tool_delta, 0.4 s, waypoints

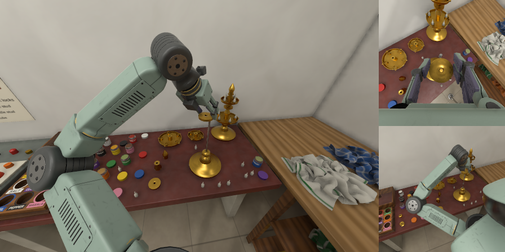R 64 223 408, 41 77 49, 85 -14 -50, 51. Base. Camera 566, 0 58 82, 100 0 0

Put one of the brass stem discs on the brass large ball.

R528501525500500500490 B500500500
